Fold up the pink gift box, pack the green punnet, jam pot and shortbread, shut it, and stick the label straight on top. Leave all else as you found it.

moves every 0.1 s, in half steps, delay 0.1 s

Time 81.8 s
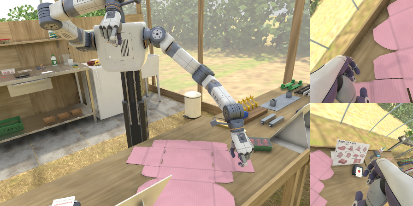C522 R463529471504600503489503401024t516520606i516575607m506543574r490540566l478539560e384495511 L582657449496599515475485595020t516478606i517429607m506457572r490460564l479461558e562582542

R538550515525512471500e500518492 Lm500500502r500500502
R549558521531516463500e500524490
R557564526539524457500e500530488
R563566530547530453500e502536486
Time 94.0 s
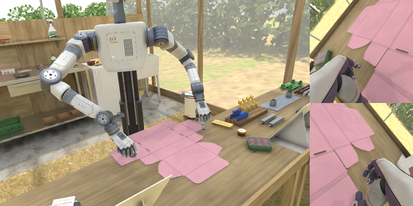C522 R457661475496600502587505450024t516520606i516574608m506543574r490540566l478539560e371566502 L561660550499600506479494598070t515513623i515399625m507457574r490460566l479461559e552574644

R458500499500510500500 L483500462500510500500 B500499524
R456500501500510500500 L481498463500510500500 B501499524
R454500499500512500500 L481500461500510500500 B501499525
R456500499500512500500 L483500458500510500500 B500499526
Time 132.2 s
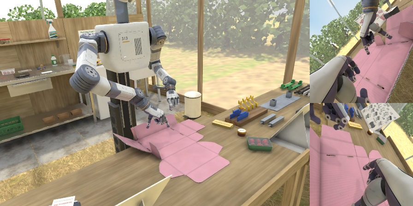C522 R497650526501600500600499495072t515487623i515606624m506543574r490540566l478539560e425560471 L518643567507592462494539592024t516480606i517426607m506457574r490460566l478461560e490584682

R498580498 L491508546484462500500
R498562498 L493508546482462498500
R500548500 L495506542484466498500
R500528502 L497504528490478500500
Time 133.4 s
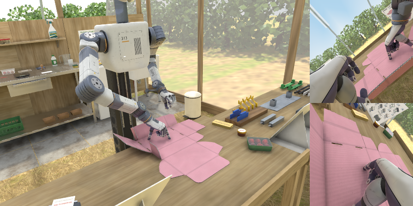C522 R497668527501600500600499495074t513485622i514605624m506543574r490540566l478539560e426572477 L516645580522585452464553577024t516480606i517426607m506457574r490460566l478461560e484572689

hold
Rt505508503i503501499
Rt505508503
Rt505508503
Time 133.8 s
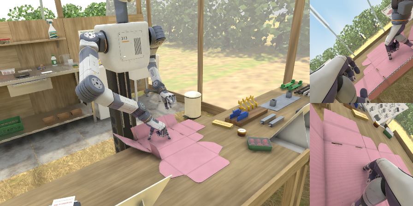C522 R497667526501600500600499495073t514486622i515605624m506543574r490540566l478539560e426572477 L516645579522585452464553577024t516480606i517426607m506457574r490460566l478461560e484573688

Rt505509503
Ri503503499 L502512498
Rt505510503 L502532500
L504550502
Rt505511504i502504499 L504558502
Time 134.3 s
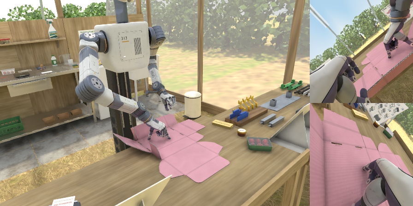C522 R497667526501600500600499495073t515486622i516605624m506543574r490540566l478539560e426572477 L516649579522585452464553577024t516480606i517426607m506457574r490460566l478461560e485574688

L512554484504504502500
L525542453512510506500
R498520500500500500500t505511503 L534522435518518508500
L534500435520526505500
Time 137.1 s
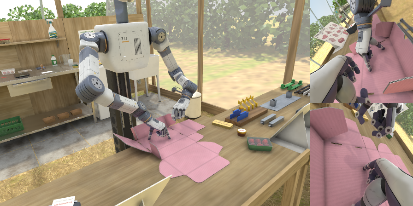C522 R497667526501600500600499495073t515486622i515604624m506543574r490540566l478539560e426572477 L527650542489598484556519581024t517481606i517426607m506457574r490460566l478461560e533603648

Rt505518504 L591538465502504498500
L593538465502504498500
Rt505519505 L591538465502504498500
Rt506520505 L593538465504504498500
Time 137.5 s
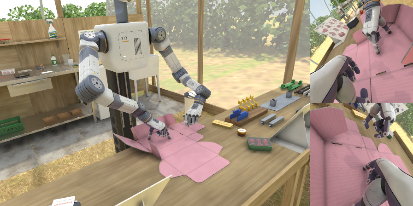C522 R497667526501600500600499496073t515486622i515604624m506543574r490540566l478539560e426572477 L546657536490598486559518579024t517481606i517426607m506457574r490460566l478461560e540603637

L571530472504504498500
Rt506520505 L538516485
hold
Rt506521505
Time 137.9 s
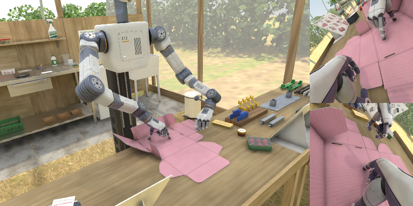C522 R497667526501600500600499496073t515486622i515604624m506543574r490540566l478539560e426572477 L557662531490599488561516578024t517481606i517426607m506457574r490460566l478461560e546603626

Rt506521505
Rt506521505
hold
hold
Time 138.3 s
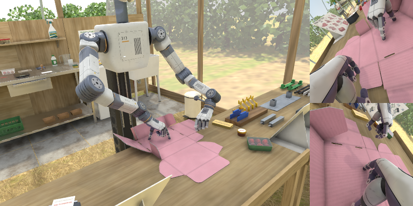C522 R497667526501600500600499496072t515486623i515604624m506543574r490540566l478539560e426572477 L557662532491599488561515578024t517481606i517426607m506457574r490460566l478461560e546603626

L502504500
Rt506521505
hold
Rt506522505
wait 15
L502520498
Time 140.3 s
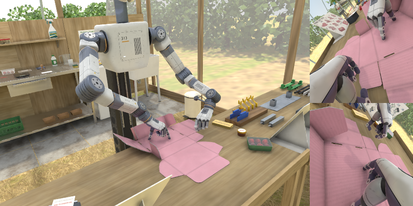C522 R497667526501600500600499495072t515487623i515605624m506543574r490540566l478539560e426572477 L557662532491599488561515578024t517481606i517426607m506457574r490460566l478461560e546603626

L500538496
L498548494
L498546494
Ri502487504 L500530496
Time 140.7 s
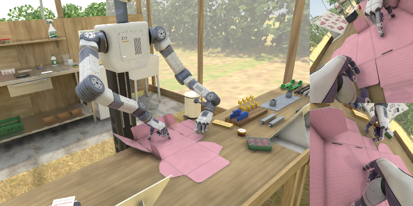C522 R497667526501600500600499495072t515487623i515605624m506543574r490540566l478539560e426572477 L557668531490599488561515578024t517481606i517426607m506457574r490460566l478461560e544604624

L498512496
Rt506522505 L484510488500502500500
Ri502487503 L471510477t500500501
L473510479
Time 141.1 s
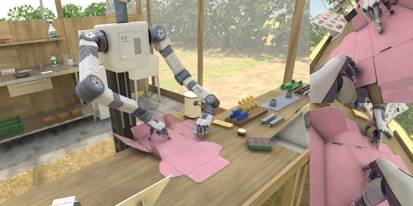C522 R497667526501600499600499495071t515487623i515604624m506543574r490540566l478539560e426572477 L556671531491599488561515578024t517481606i517426607m506457574r490460566l478461560e543604622

L484508486
L486496488498500504500
L484480488t502497500
L482464486t502496499
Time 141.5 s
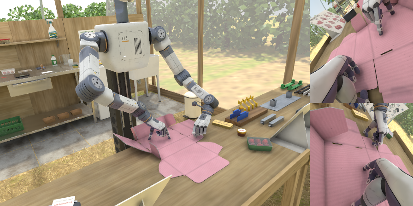C522 R497667526501600499600499495071t515487623i515604624m506543574r490540566l478539560e426572477 L554670529492599488561514578027t515483608i517426607m506457574r490460566l478461560e543605621

L480456485t503494497
L469452479t503493496
L459450471t504492496
L445460459t505492497
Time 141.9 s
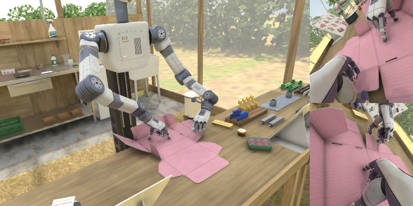C522 R497667526501600499600499495071t516487623i515603624m506543574r490540566l478539560e425572477 L552662527492599488561515578028t515484608i517426607m506457574r490460566l478461560e544604623

Ri503489503 L433480452t505494498
Rt504521504 L422506446
L420532444
L431550450t501503502
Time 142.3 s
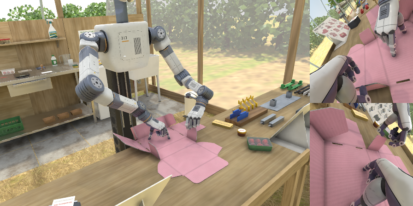C522 R497667527501600499600499495070t516488623i515603624m506543574r490540566l478539560e426572477 L541653519491599487561515578018t519474603i517426607m506457574r490460566l478461560e542605619

Ri503488503 L445540454
Rt503520504 L455550467t499502502
Rt502520504 L469546475t498502501
L496498492t498502501
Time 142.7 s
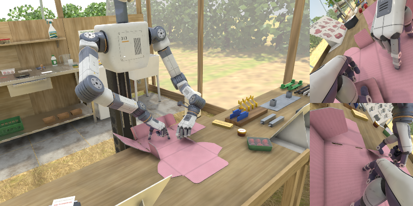C522 R497667526501600500600499495070t517488623i515603625m506543574r490540566l478539560e426572477 L528663510490599488561516578021t520478605i517426607m506457574r490460566l478461560e535608612

Rt502520504 L522438513t498502501
L543410537t498502501e533488543
Rt501521505 L548418555
L534450577496502504500
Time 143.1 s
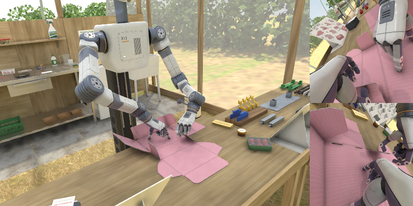C522 R497667526501600500600499495070t517488623i515603625m506543574r490540566l478539560e426572477 L531655512491599487561516578024t517480606i517426607m506457574r490460566l478461560e538607615

L517480600494504508500
Rt501520504 L503498614492506510500
Ri503489503 L501498616490506510500
Rt500520504 L503498616490506510500
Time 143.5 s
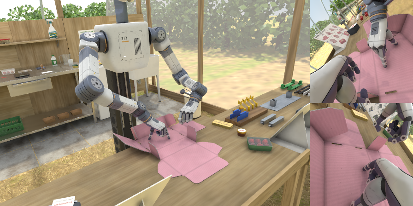C522 R497667526501600500600499495070t516488623i515603625m506543574r490540566l478539560e426572477 L534648531487598484562521576025t516481607i517426607m506457574r490460566l478461560e540604634

Rt500520504 L503498614492504510500e483464609
L501500612492504508500
L501500614490506508500
L503498614490506510500
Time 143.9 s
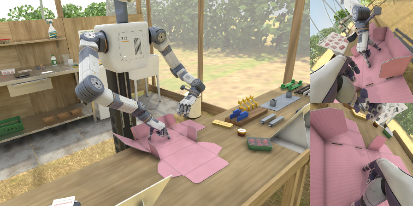C522 R497667526501600500600499494070t516488623i515603625m506543574r490540566l478539560e426572477 L533647554481595477563530572025t516481607i517426607m506457574r490460566l478461560e537597657

L503498606492506510500
L504500568
L503502526
Rt500519504
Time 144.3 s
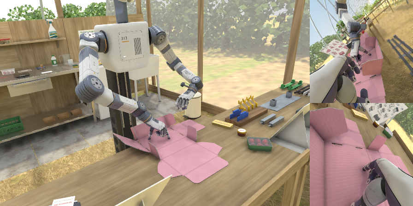C522 R497667526501600500600499494070t516488623i515603625m506543574r490540566l478539560e426572477 L533646575475593472563537568025t516481607i517426607m506457574r490460566l478461560e532587672

hold
Ri504489503
hold
hold
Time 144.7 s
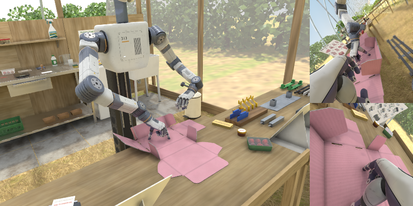C522 R497667526501600500600499494070t516488623i515603625m506543574r490540566l478539560e426572477 L533646575475593473564537568025t516481607i517426607m506457574r490460566l478461560e532587672

hold
Rt499519504
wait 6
Rt499519504
Rt499518504
hold
hold
Rt498518504
hold
hold
hold
hold
L530528513494502506500
L557556526488506512500
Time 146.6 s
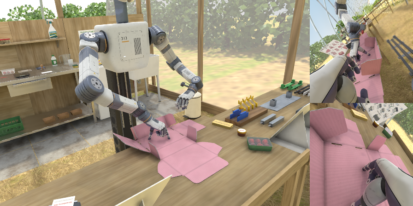C522 R497667526501600500600499494070t515487623i515602625m506543574r490540566l478539560e425572477 L533646575475593473564537568025t516481607i517426607m506457574r490460566l478461560e532587672

L573570534484506516500
Rt498517504 L569568532484506516500
L555568527488506512500
L538568517492504508500
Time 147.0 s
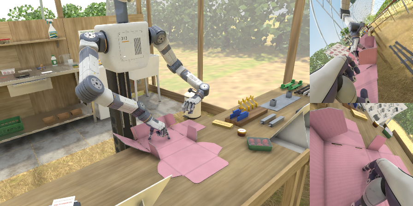C522 R497667526501600500600499494070t515487623i515602625m506543574r490540566l478539560e425572477 L545658581465587465562550561025t516481607i517426607m506457574r490460566l478461560e534593665

L518566508496502504500
L502560498
L486540488
L477518481
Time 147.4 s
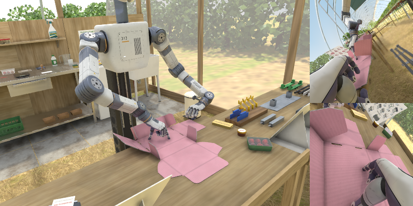C522 R497667526501600500600498494070t515487623i515602625m506543574r490540566l478539560e425572477 L549670583461584462561555557025t516481607i517426607m506457574r490460566l478461560e535599655

Rt498516503i503490502 L473504477
L471498479
L482482485
Rt499516504 L494464492502500500500
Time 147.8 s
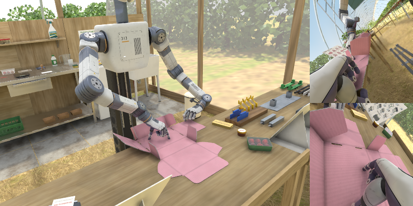C522 R497667527501600500600499494071t515487623i515602624m506543574r490540566l478539560e425572477 L543672579461584462561554558025t516481607i517426607m506457574r490460566l478461560e532600654

Rt499517504i503489503 L498444494504500498500
L494430492504500496500
L484420486504500496500t500499499
L473416477506500496500e507466542
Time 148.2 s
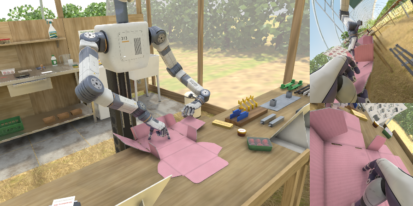C522 R497667527502600500600498494071t515487623i515602625m506543574r490540566l478539560e425572477 L541662578462585464562552559025t516481607i517426607m506457574r490460566l478461560e532597661

Rt499517504 L463420469506500494500
L455424461506500494500
L449432455506500494500
Rt499518504 L443440450506500494500
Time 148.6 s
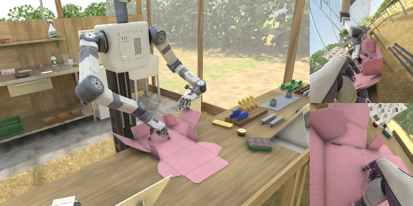C522 R497667527502600500600498494071t515487623i515602625m506543574r490540566l478539560e425572477 L534646573466588468564547561024t516481606i517426607m506457574r490460566l478461560e533591668

L436450446506500494500t501499500
L432460442506500496500
L428472440506500496500t500499500
Ri504489503 L435482448504500496500
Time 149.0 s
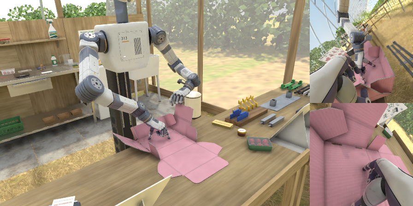C522 R497667527501600500600499494070t515487623i515602625m506543574r490540566l478539560e425572477 L522635563471591472566541563024t517480606i517426607m506457574r490460566l478461560e535591666

L486494486
L543502527498500504500
L578504554496500506500
L584500556494500506500
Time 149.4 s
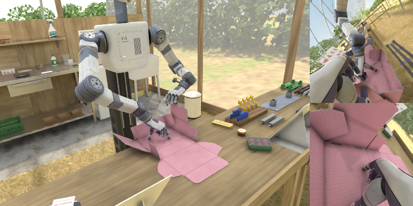C522 R497667526501600500600499494070t515488623i516602625m506543574r490540566l478539560e426572477 L517633559472592473567539563024t517480606i517426607m506457574r490460566l478461560e536592664

Rt499517504 L579494548496500504500t499500500
L575492528
L559496474506500496500
L544502421514500488500
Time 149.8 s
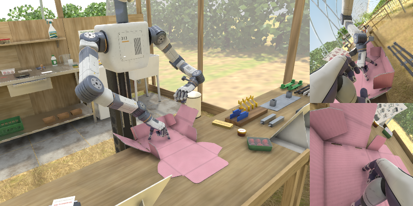C522 R497667526501600500600499494070t515487623i516602625m506543574r490540566l478539560e425572477 L532631569469590470566543562024t516480606i517426607m506457574r490460566l478461560e539585670

Rt499516503 L535504389516500484500
L535506381515500482500
L533508385518500484500e539536377
L531512389520500483500
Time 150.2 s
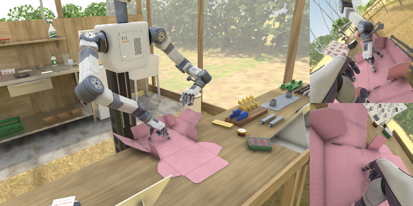C522 R497667526501600500600499494071t515487623i516602625m506543574r490540566l478539560e425572477 L541632551478595479569530565024t516480606i517426607m506457574r490460566l478461560e550591652

Ri503489503 L523536393526504487500
Rt499515503 L515562400532508489500
Rt499514503 L509576404536510493500
Rt499512503i503490502 L508574412534508493500
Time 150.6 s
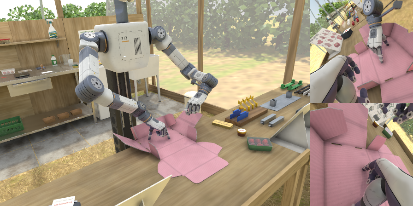C522 R497667526501600500600499494071t515487623i515602625m506543574r490540566l478539560e426572477 L545639531486599497573512567024t516480606i517426607m506457574r490460566l478461560e555596624

L506548444522504495500
L503520478508502496500
Rt498513503
hold
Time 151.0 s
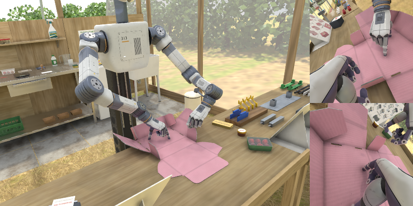C522 R497667526502600500600498494071t515486622i516602625m506543574r490540566l478539560e425572477 L546649519490598515576498565024t516480606i517426607m506457574r490460566l478461560e555596604

hold
Ri503490503
Rt499512503
Rt498512503
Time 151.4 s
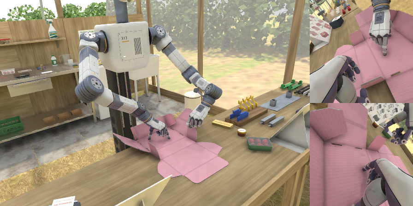C522 R497667526502600500600498494071t515486622i515602625m506543574r490540566l478539560e425572477 L546649520490599514576498565024t516480606i517426607m506457574r490460566l478461560e555596605

hold
Ri503490502
Rt498511503i503491502
hold
hold
Ri503490502
Rt498511502
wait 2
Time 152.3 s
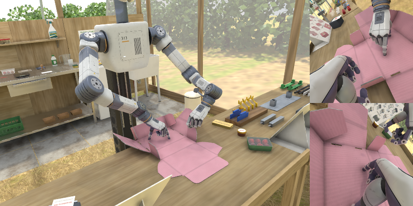C522 R497667527502600500600498494072t515486622i515601625m506543574r490540566l478539560e425573477 L546649520490599514576498565024t516480606i517426607m506457574r490460566l478461560e554596605

hold
Rt499510502
Rt498509502i503489503
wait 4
Rt498509502
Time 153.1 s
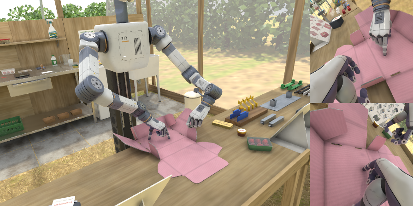C522 R497667527502600500600498494072t515486622i515601625m506543574r490540566l478539560e425572477 L546649520490599514576498565024t516480606i517426607m506457574r490460566l478461560e555596605

Rt498508502
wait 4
Rt498508501
hold
hold
Rt498507501
hold
Rt498507502
Rt498508502
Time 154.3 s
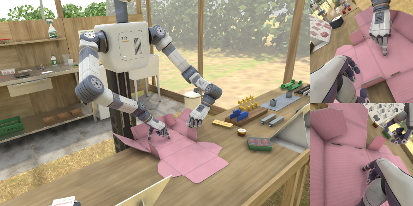C522 R497667526502600500600498494072t515486622i515602625m506543574r490540566l478539560e425572477 L546649520490599514576498565024t516480606i517426607m506457574r490460566l478461560e555596605

hold
Rt498508502
hold
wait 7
L504520498t501496500i501505500
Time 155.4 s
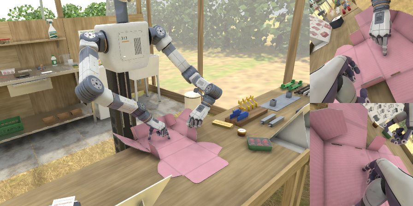C522 R497667527502600500600498494072t515486622i515601625m506543574r490540566l478539560e425572477 L546649520490599514576498565024t516480606i517426607m506457574r490460566l478461560e555596605

L506536498
L504546500t501496500i500505500
L504542498t500497500i500505500
L502528498t500498500
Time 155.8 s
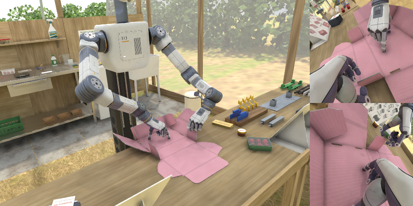C522 R497667526502600500600498494071t515486622i515601625m506543574r490540566l478539560e425572477 L547655520490599514576498565017t517476606i517431607m506457574r490460566l478461560e553597604

Lt500498500i500505500
L502504498t501497500i501505500
Lt501497500i501505500
Lt500497500i500505500
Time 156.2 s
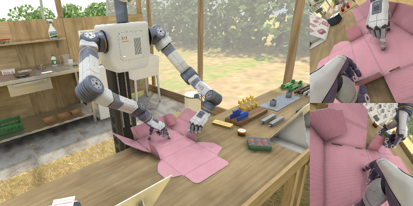C522 R497667527502600500600498494071t515486622i515601625m506543574r490540566l478539560e425572477 L547658520490599514576498565011t517473606i518437608m506457574r490460566l478461560e552597603

Lt500497500i500505500
Lt500496500i500505500
Lt500496500i501505500
Lt500496500i501505500
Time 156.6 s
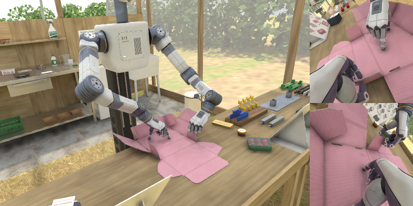C522 R497667527502600500600498494071t515486622i515601625m506543574r490540566l478539560e425572477 L547658520490599514576498565004t517468606i518442608m506457574r490460566l478461560e552597603

Lt500497500i501505500
Lt500497500i500505500
Lt500497500
Lt500500499i500502499
Rt499506501 L504502498t501496497i501505496m500499498r500499498l501500498
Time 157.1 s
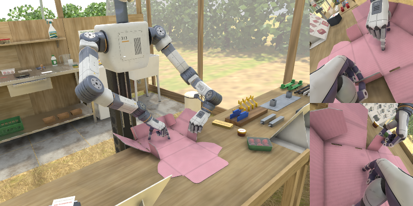C522 R497667527502600500600498494071t515486622i515602625m506543574r490540566l478539560e425572477 L547658520490599514576499565000t517465607i519447609m506457574r490460566l478461560e552597603

Lt501492495i502508494m501500497r500500497
Li502508494m501500497r500500497l501500497
Lt501491495i502510494m500500497r500500497
L504500498t501491496m500500497r500500497l500500497
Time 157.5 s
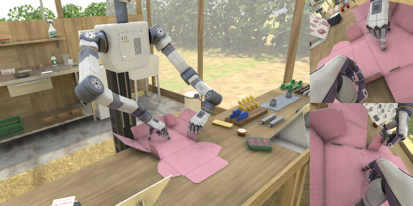C522 R497667526502600500600498494071t515486622i515602625m506543574r490540566l478539560e425572477 L547658520490599514576499565000t518464606i520448608m507457571r490460564l479461558e552597603

Lm500500497r500500497
Lm500500497r500500497l500500498
Lm500500497r500500497l500499498
hold
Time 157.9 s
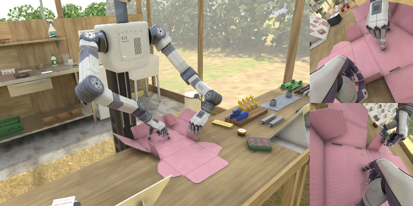C522 R497667526502600500600498494071t515486622i515602625m506543574r490540566l478539560e425572477 L547658520490599514576499565000t517464606i519448608m507457567r490460560l479461555e552597603

Lm500500497r500499498l500499498
hold
hold
Lm500499499r499499499l500499499
hold
